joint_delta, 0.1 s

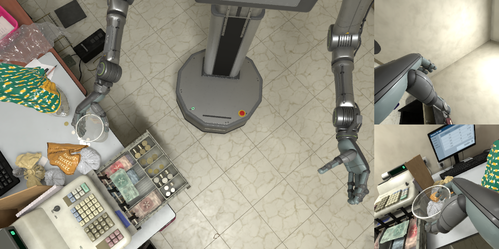R joints -17 29 101 -22 -30 126, 512 -540 169, 81 24 -54, 29 -96 1, 83, tips 18 5 148, 25 107 149, 5 105 149, -15 102 145, -32 104 130. L joints -4 17 104 3 -4 105, 636 338 355, 78 -63 8, -63 -78 -4, 114, tips 18 11 148, 25 -121 149, 5 -122 149, -15 -123 145, -33 -122 123. Torso joints 945. Camera 705 -141 1278, -23 -3 -97, -10 99 0

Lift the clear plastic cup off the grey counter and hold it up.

R494528544595508416485t500507500i500497500m500497499r500499500l500500500 L504501493720502277492t500495500i500505500m500505500r500505500l500503501
